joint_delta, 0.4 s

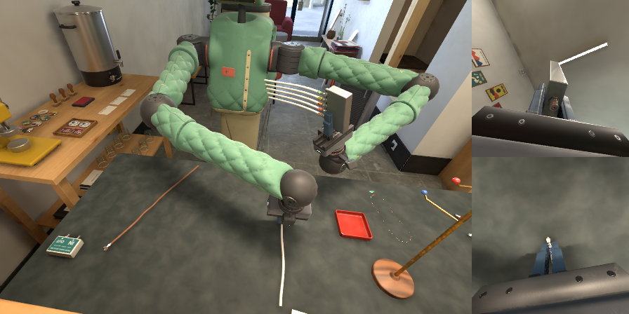R joints 86 -1 -89 64 -82 95 -115, 817 240 814, -24 0 -97, 0 100 0, 7. L joints 91 69 -108 118 78 84 91, 683 324 1120, 18 -32 93, -59 72 36, 22. Torso joints 525. Camera 1231 133 1407, -75 -8 -65, -14 99 3

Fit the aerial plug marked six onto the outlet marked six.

R513511508513508512504493 L500500501501501500499478
